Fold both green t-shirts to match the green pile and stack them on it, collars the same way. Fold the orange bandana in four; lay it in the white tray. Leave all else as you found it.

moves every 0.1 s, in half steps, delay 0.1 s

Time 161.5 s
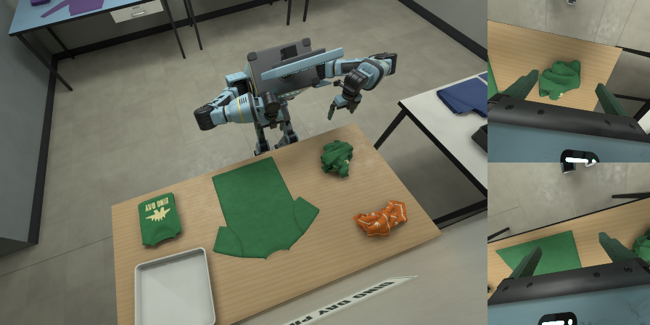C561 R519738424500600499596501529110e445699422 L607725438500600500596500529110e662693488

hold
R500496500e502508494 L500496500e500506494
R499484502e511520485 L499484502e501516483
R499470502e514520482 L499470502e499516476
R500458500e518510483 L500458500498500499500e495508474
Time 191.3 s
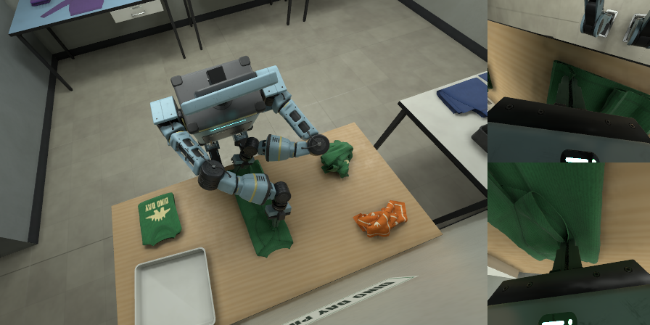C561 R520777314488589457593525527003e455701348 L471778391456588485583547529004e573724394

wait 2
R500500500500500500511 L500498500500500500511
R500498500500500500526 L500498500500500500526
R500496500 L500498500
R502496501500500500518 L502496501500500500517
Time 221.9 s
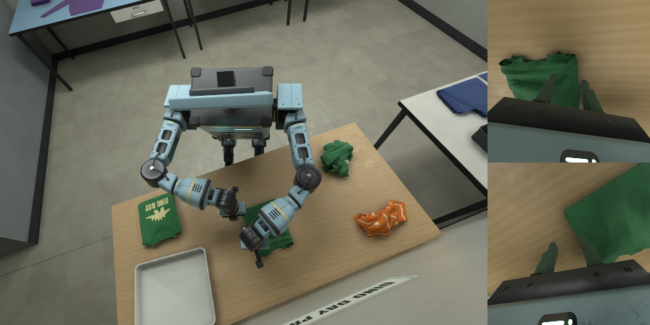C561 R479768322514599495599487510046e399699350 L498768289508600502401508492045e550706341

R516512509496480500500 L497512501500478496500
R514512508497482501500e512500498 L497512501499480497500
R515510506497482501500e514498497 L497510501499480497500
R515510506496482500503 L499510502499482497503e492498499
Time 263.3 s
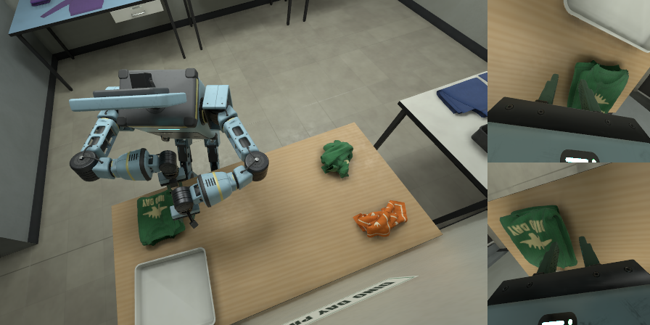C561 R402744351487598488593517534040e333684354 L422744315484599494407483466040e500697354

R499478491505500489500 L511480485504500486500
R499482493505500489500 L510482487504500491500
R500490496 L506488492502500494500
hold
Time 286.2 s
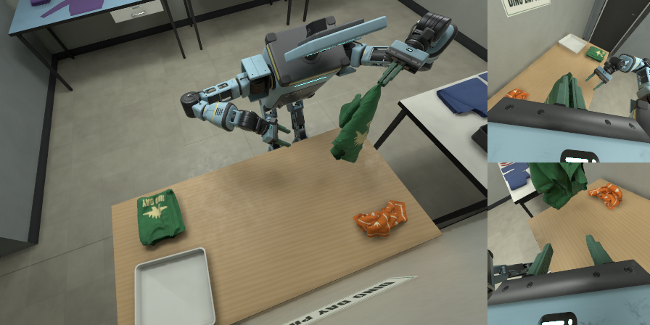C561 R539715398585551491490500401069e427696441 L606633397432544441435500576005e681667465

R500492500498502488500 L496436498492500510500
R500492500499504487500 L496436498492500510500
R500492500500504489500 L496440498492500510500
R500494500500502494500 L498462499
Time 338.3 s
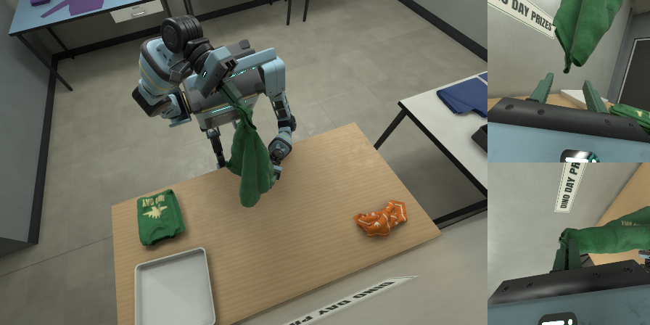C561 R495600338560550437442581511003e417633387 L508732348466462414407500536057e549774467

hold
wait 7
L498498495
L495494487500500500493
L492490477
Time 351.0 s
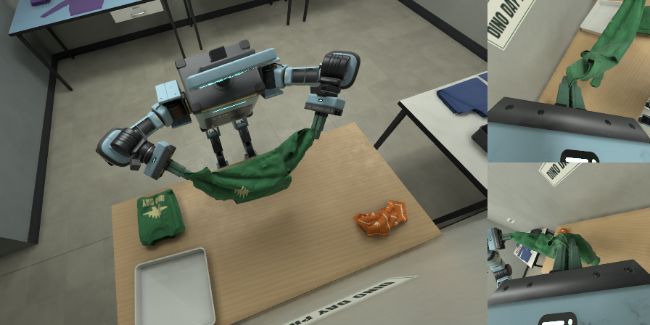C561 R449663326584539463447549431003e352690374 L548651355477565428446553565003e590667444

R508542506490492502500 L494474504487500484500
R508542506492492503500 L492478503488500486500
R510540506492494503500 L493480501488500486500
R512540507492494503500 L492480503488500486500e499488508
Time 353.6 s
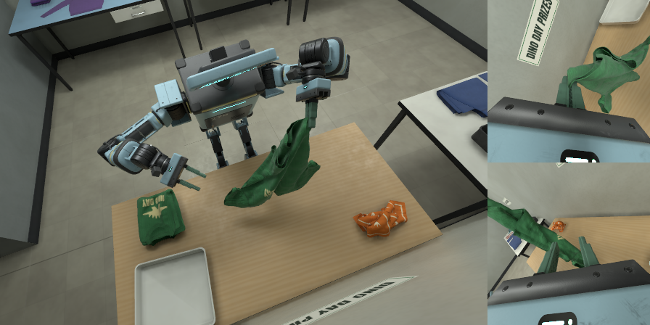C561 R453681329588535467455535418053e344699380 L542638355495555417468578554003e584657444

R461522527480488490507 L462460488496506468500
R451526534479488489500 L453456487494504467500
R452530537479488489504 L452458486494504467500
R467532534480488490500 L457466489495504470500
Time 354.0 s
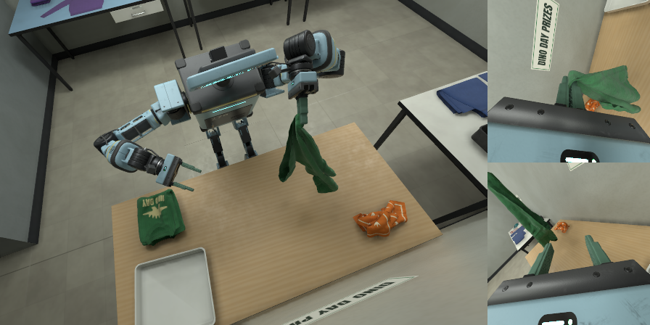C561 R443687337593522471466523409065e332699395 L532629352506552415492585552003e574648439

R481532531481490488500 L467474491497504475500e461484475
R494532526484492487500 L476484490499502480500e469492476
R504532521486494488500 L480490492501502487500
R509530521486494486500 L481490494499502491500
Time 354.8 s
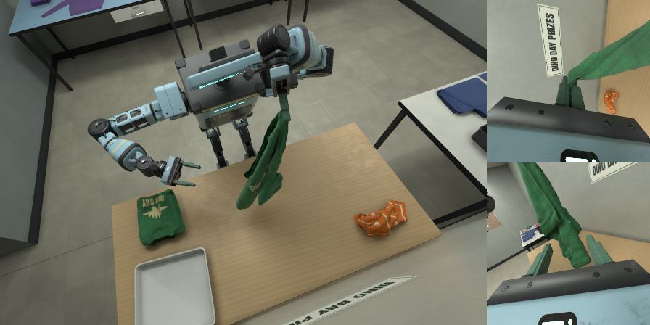C561 R444702348598497479479509403065e328697404 L522623349514550415513584552003e563643434

R529538523488496486500 L486494496501500492500
R529536523489496489500 L489496495501502492500
R530534521491496490500 L491498496500502494500
R529532519491496490500e517530475 L492498499500502494500
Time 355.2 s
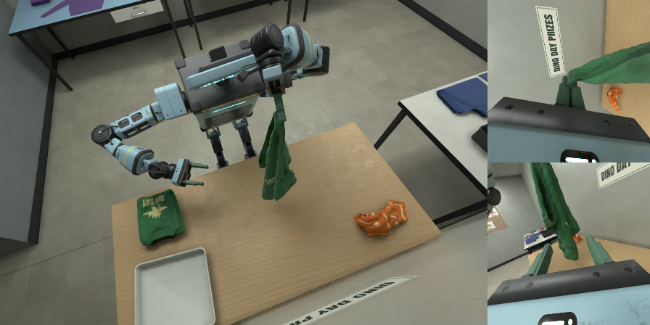C561 R451709353598487482482503402065e330704399 L519622348516550415518583553003e559641433

R524526514492496492500 L494498500500500494500
R514512508495498496500
hold
L500500500
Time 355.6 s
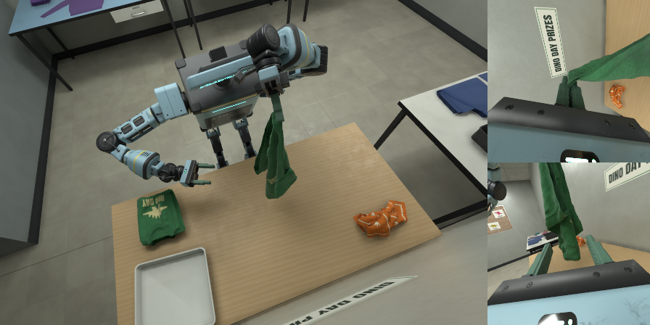C561 R454713355597482484484501401065e333708396 L518622348518550415521582553003e558641433

hold
hold
hold
hold
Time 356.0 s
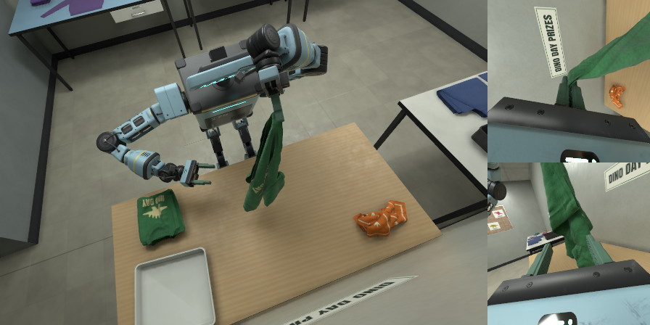C561 R454713355597482484484500401065e333708396 L518622348518550415520582553003e558641433

hold
hold
hold
hold
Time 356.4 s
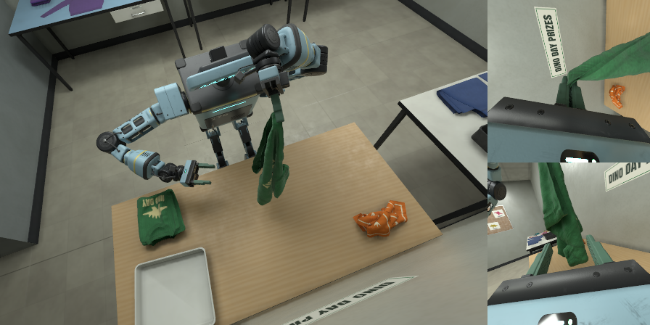C561 R454713355597483484484500401065e333708396 L518622348518550415520582553003e558641433

hold
hold
hold
hold
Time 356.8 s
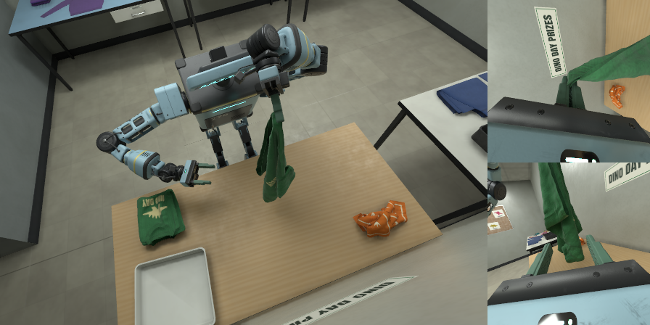C561 R454713355597483484484500401065e333708396 L518622348518550415520582553003e558641433

hold
hold
hold
hold
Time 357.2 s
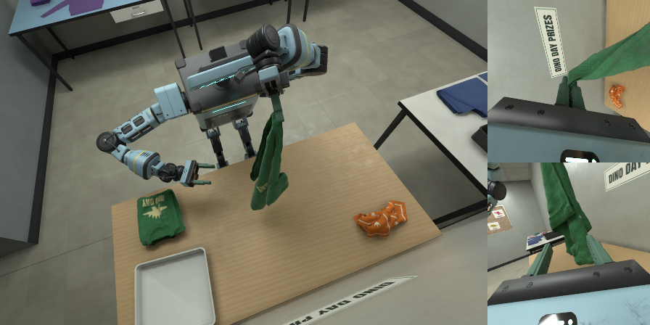C561 R454713355597483484484500401065e333708396 L518622348518550415520582553003e558641433

hold
hold
hold
hold
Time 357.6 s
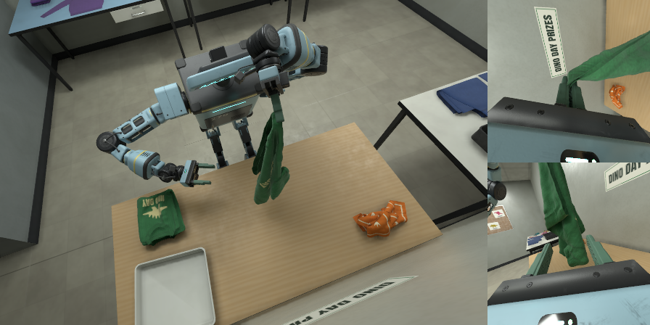C561 R454713355597483484484500401065e333708396 L518622348518550415520582553003e558641433

hold
hold
hold
hold
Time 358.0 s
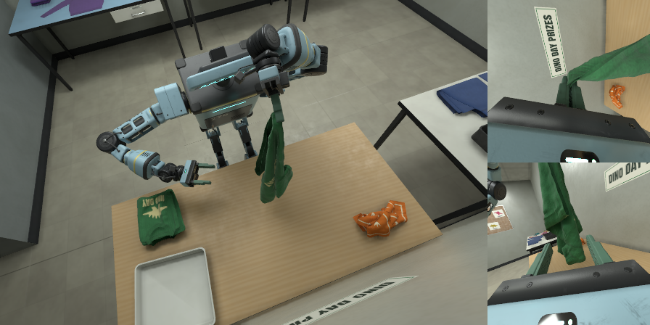C561 R454713355597483484484500401065e333708396 L518622348518550415520582553003e558641433

hold
hold
hold
hold
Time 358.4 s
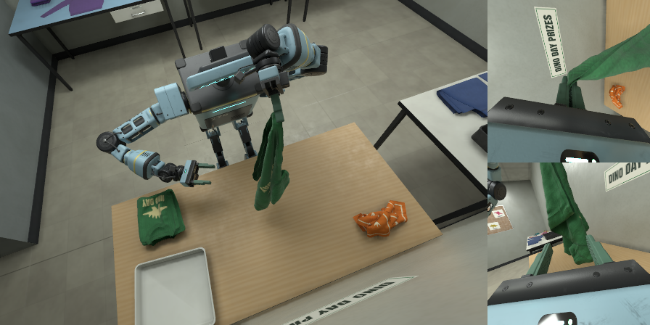C561 R454713355597483484484500401065e333708396 L518622348518550415520582553003e558641433

hold
hold
hold
hold
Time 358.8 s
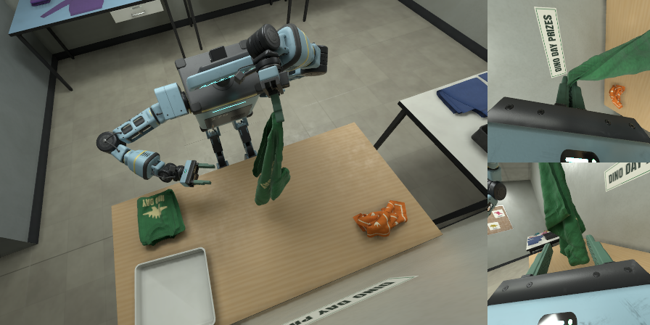C561 R454713355597483484484500401065e333708396 L518622348518550415520582553003e558641433

hold
hold
hold
hold
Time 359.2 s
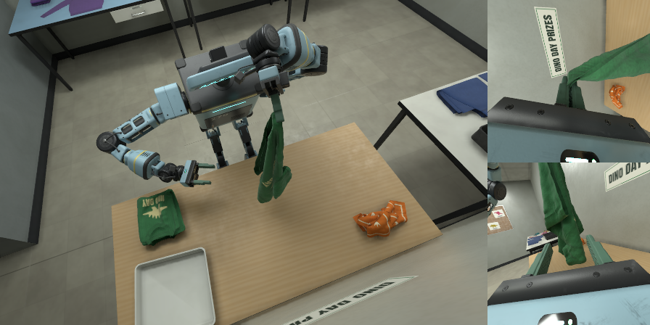C561 R454713355597483484484500401065e333708396 L518622348518550415520582553003e558641433

hold
hold
hold
hold
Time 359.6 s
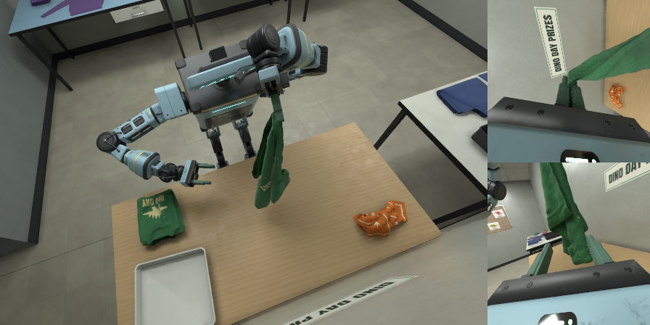C561 R454713355597483484484500401065e333708396 L518622348518550415520582553003e558641433

hold
hold
hold
hold
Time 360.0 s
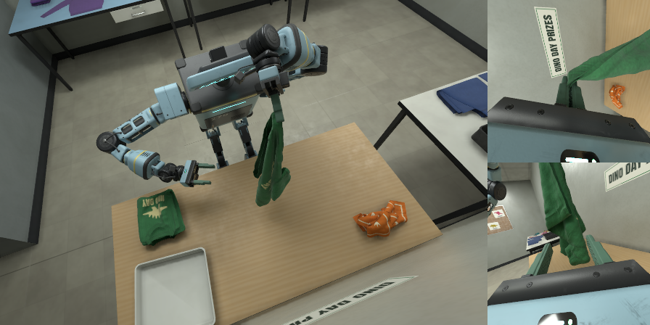C561 R454713355597483484484500401065e333708396 L518622348518550415520582553003e558641433

hold
hold
hold
hold
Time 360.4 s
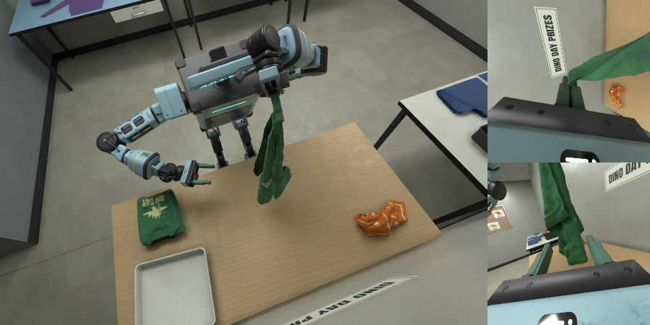C561 R454713355597483484484500401065e333708396 L518622348518550415520582553003e558641433

hold
hold
hold
hold
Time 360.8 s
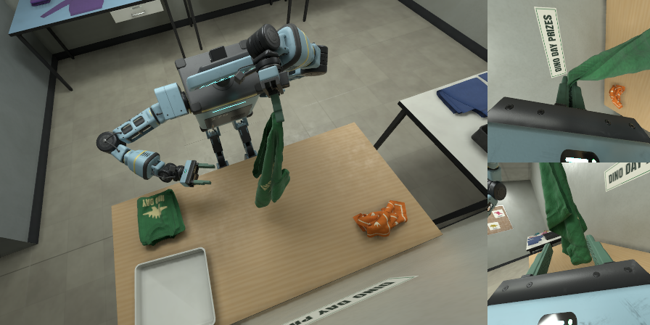C561 R454713355597483484484500401065e333708396 L518622348518550415520582553003e558641433

hold
hold
hold
hold
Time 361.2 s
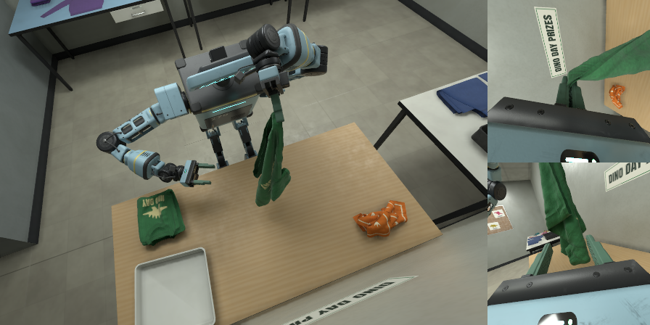C561 R454713355597483484484500401065e333708396 L518622348518550415520582553003e558641433

hold
hold
hold
hold
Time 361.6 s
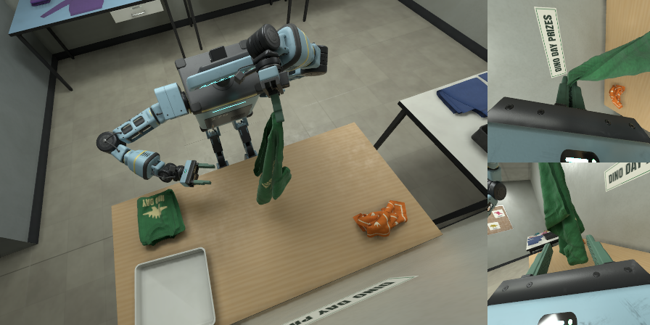C561 R454713355597483484484500401065e333708396 L518622348518550415520582553003e558641433

hold
hold
hold
hold
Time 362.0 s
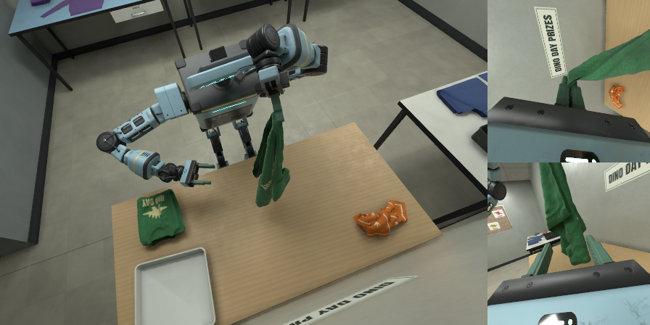C561 R454713355597483484484500401065e333708396 L518622348518550415520582553003e558641433

hold
hold
hold
hold
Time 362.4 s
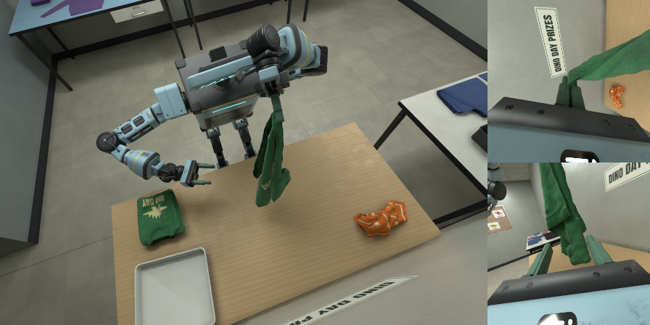C561 R454713355597483484484500401065e333708396 L518622348518550415520582553003e558641433

hold
hold
hold
hold
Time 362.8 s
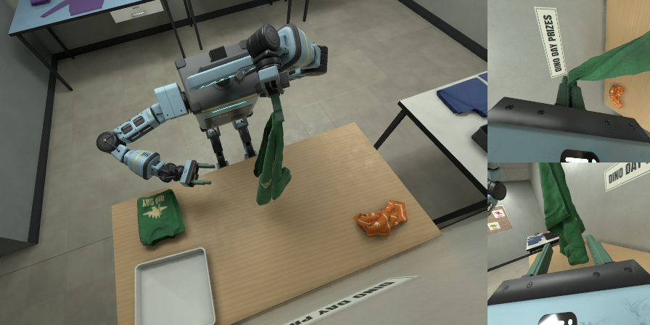C561 R454713355597483484484500401065e333708396 L518622348518550415520582553003e558641433

hold
hold
hold
hold
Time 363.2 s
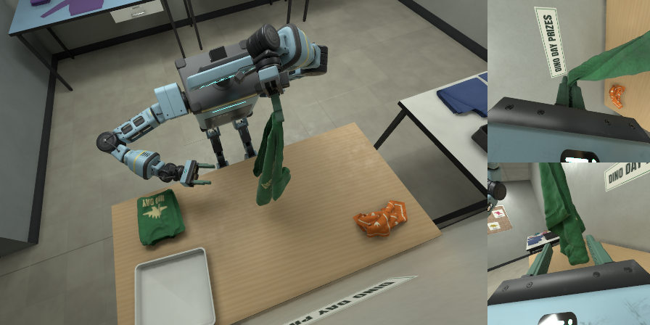C561 R454713355597483484484500401065e333708396 L518622348518550415520582553003e558641433

hold
hold
hold
hold
hold
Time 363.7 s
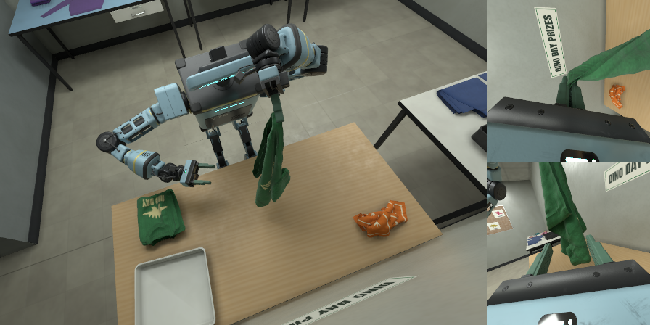C561 R454713355597483484484500401065e333708396 L518622348518550415520582553003e558641433

hold
hold
hold
hold
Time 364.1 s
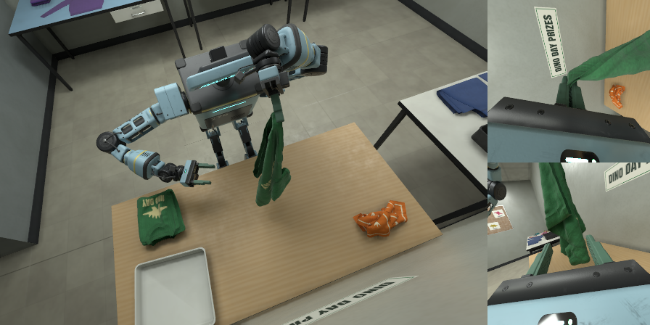C561 R454713355597483484484500401065e333708396 L518622348518550415520582553003e558641433

hold
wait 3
R503496499498500504500 L501500498500506500500
R505492498500498506500 L502500496500510500500
R507490499501496507500 L503500497500512500500
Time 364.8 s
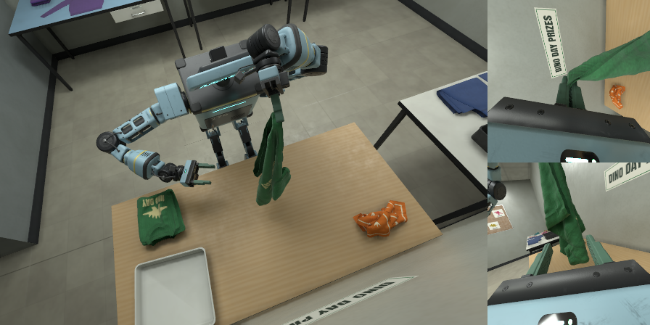C561 R454712354598484484484500401065e333707396 L518622348516550415522582553003e559642433

R510492498501496507497 L503500497500512500500
R510490498501498509500 L504502495500514500500
R512490496500498511500 L502502494500516500500
R516488498502496512500 L504500495500516500500
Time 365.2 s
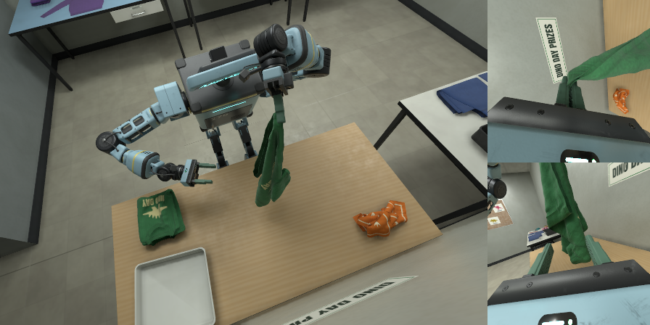C561 R456710354599490487487500401062e334706394 L519622347507550414527582550003e562644432

R517488496502496512496 L504500495498516499500
R519486495502496512500 L505502493500520500500
R523486497501496513500 L503502493500522500500
R525486497502494516500 L505502493500522500500
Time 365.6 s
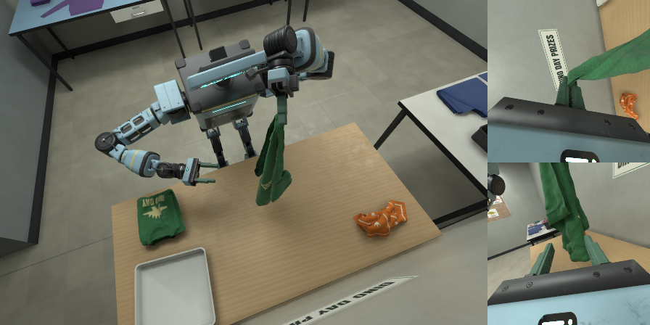C561 R460708353599499490490500401058e336702389 L520622346495550414534582546003e566647432

R527486498502494516496 L505500493500522500500
R529486497502496516500 L504500491500524500500
R532486496503496514500 L504502491500526500500
R534484497502496512500 L506502492500526500500
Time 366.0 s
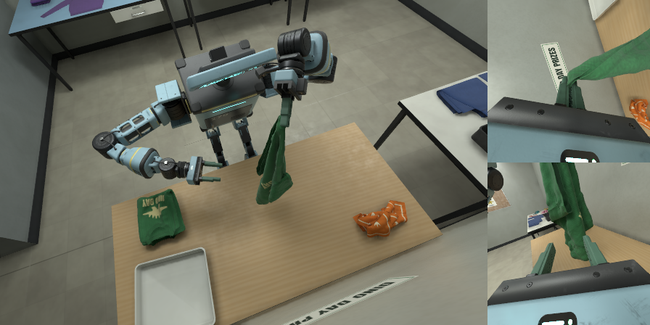C561 R467704352599512494494500400054e341692383 L521623344478550416542582538003e568651431

R538484498501496509496 L506502492499524502500
R539486499500498506500 L503500493500524500500
R541488500500498506500 L503500493500524500500
R543488501500498506500 L502500494500522500500
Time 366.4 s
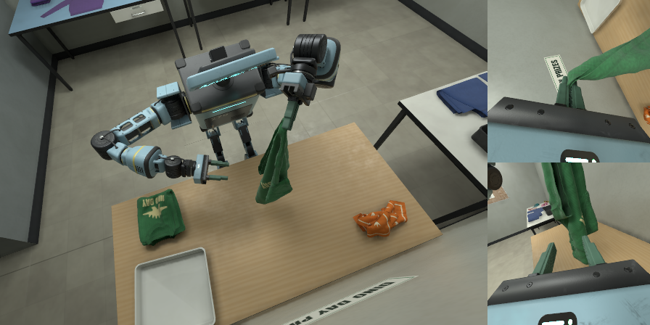C561 R476701352598518496496500400050e349684377 L522623342462550422548582530003e569654428

R544488499500498504497 L505502493500520500500
R543490501500498504500 L505502493500520500500
R540492502500498504500 L502502494500520500500
R538492503500498504500 L502500494500518500500
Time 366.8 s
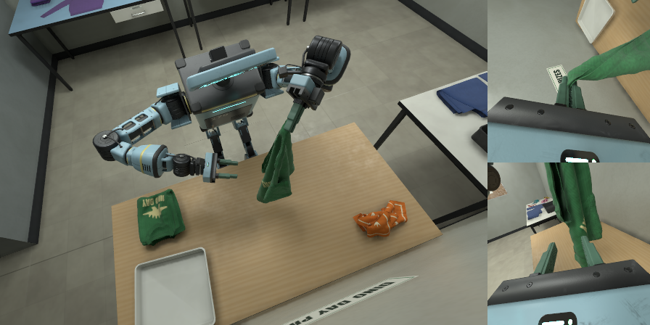C561 R484699352598522498498500400047e358677372 L523623341452550428552582523003e567656426

R534492501 L502500494500514500500
R532492500501500503500 L502500496500512500500
R530494501500498504497 L502500496500512500500
R530496501 L503500497500512500500
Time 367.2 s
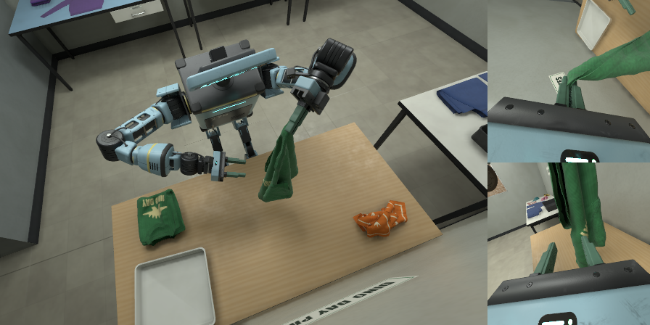C561 R493697352597525499499500400047e365672369 L523623340444550434554582517003e565655424

R525496502499500502500 L502500496500510500500
R515498500499500502500 L501500498498506499500
hold
hold
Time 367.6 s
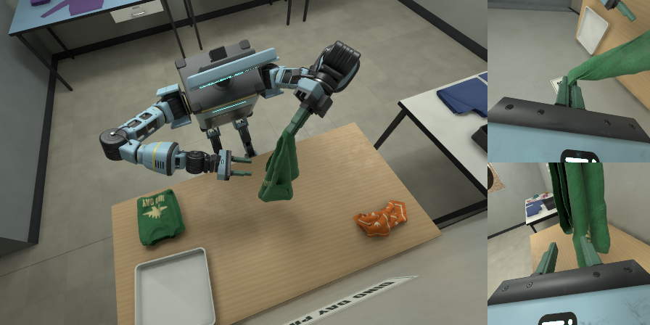C561 R496697352597526499500500400044e369669368 L524623339441550437555582513003e564655423

hold
hold
hold
hold
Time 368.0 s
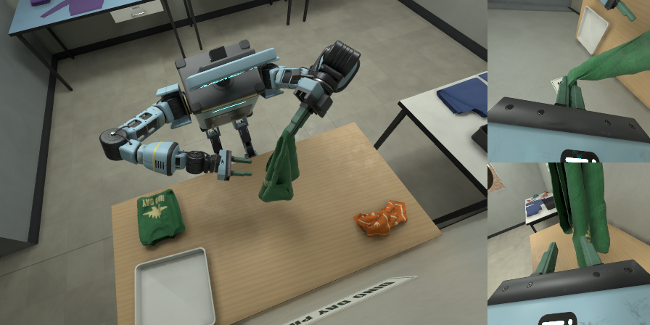C561 R496697352597526499499500400044e369669368 L524623339441550437555582513003e564655423

hold
hold
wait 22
R507500499501496498500
R512500496501490498500
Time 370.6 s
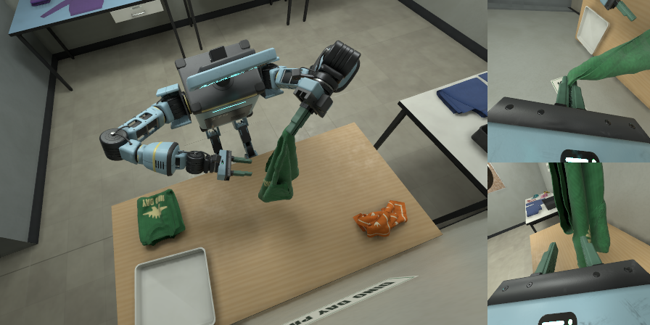C561 R496697352597526500500500400044e370671367 L524623339441550437555582513003e564655423

R518502492501486498500
R523502492500484496496
R530504495500478494500
R534504497500476494500
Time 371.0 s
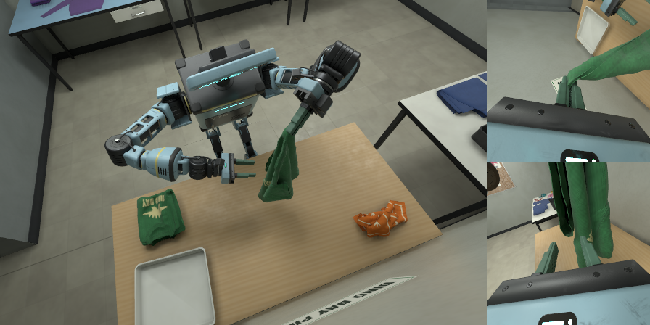C561 R502698351596523513514500401040e375680362 L524623339441550437555582513003e564655423

R538506503500480496500
R538506507501488498500
R539508510
R537508509
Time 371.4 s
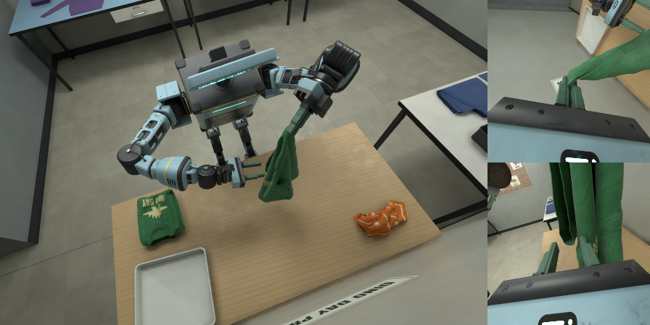C561 R509699351595521523524500403040e384685359 L524623339441550437555582513003e564655423

R531506509
R526506506
R519506506
R516504504
